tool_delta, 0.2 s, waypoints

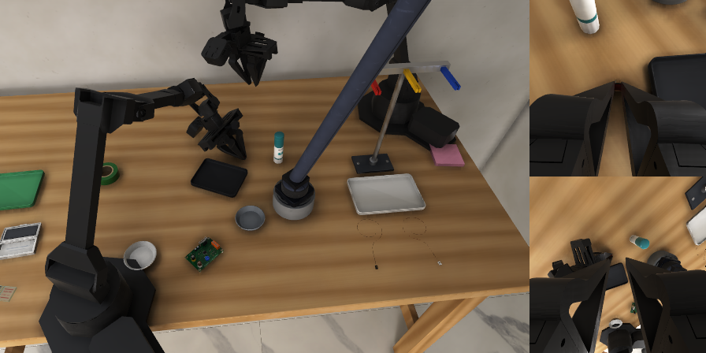R -28 508 732, 15 99 -6, 82 -15 -55, 18. L -60 715 688, 54 78 -30, -48 0 -88, 7. Camera 726, 0 76 65, 100 -1 0

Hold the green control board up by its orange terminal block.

R500500500500500500501 L500500500500500500507
